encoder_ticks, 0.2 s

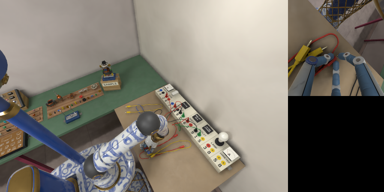R joints 8 51 15 117 1 43 -97, 325 77 21, -50 17 -85, -13 95 27, 15, tips 0 -15 146, 13 8 147, -14 8 147. Torso joints 587. Base. Camera 233 -305 1052, 24 60 -76, 88 -47 -10
2144,2625,2223,3376,2054,2543,940,15,0,-15,146,13,8,147,-14,8,147,587,0,0,2048

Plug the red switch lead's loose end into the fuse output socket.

2144,2625,2224,3375,2055,2543,939,9,0,-13,146,9,6,146,-11,6,146,587,0,0,2048
